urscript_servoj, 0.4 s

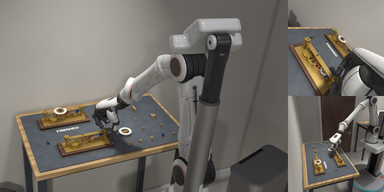R joints 12 12 121 43 20 -69, 615 -48 64, 0 0 -100, 99 16 0, 10, tips 25 44 155, 25 90 157, 9 61 105, -14 57 94, -30 56 85. Torso joints 537. Base. Camera -537 833 1067, 63 -60 -49, -66 -75 8
servoj([0.2113, 0.2091, 2.1205, 0.7514, 0.3471, -1.2039])
rq_move(237)
set_thumb([0.025, 0.044, 0.155])
set_index([0.025, 0.090, 0.157])
set_middle([0.009, 0.061, 0.105])
set_ring([-0.014, 0.057, 0.094])
set_little([-0.030, 0.056, 0.085])
set_torso([0.537])
set_base([0.000, 0.000, 0.0000])

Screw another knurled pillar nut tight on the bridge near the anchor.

servoj([0.2133, 0.2101, 2.1191, 0.7551, 0.3503, -1.2085])
rq_move(252)
set_thumb([0.025, 0.049, 0.154])
set_index([0.026, 0.083, 0.156])
set_little([-0.029, 0.056, 0.085])
set_base([0.000, 0.000, -0.0001])
